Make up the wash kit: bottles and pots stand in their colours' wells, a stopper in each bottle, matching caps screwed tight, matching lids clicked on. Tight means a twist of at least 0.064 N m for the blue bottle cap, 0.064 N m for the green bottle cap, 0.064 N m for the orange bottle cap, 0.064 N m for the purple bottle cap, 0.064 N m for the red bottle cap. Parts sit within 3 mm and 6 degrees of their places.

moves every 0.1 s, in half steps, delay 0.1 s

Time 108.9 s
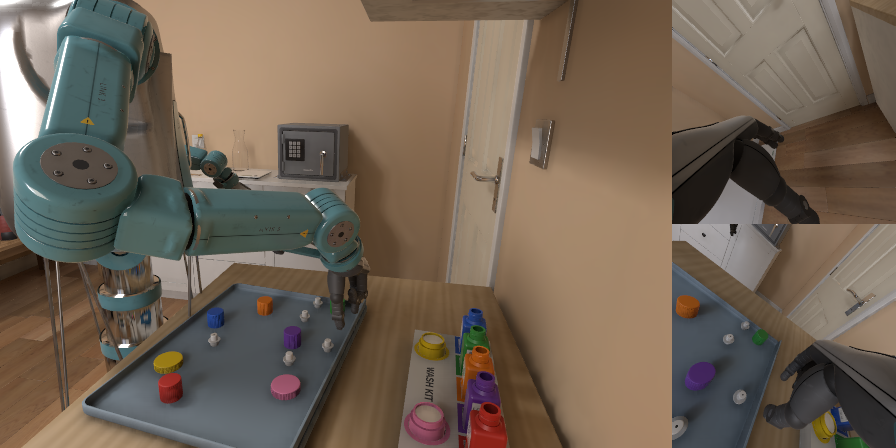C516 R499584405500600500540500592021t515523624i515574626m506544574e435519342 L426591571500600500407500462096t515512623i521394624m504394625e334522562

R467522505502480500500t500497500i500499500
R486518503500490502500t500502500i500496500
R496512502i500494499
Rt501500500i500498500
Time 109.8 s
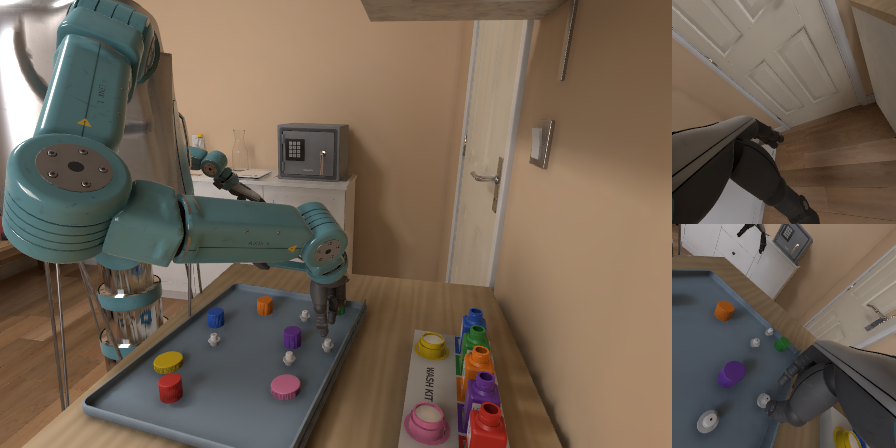C516 R494587406500600500531500595014t515526624i515566625m506543574e434520343 L426591571500600500407500462096t515512623i521394624m504394625e334522562

R500534500t500503500i500497500
R500536498i500498501
R500526500t500503501i500497501
R500514500t500503500i500496500
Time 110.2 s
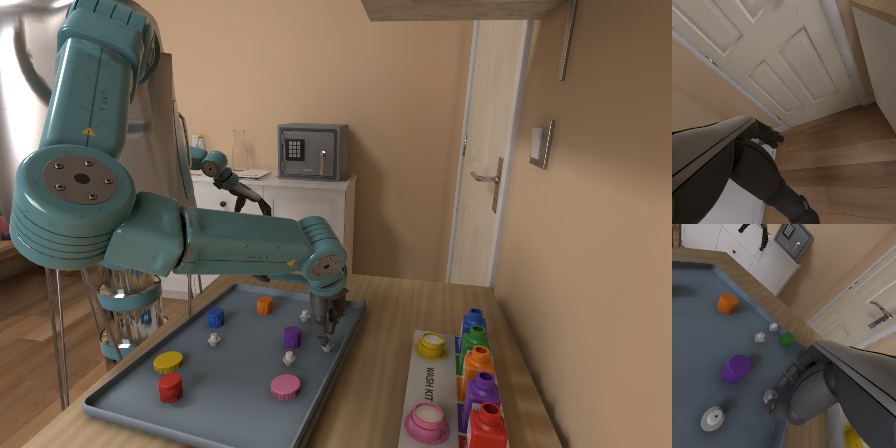C516 R494594406500600500531500595010t515529624i516564626m506543575e434523345 L426591571500600500407500462096t515512623i521394624m504394625e334522562

Rt500504500i500494500
Rt500505500i501494500
Ri501494500
Rt500504500i501493500
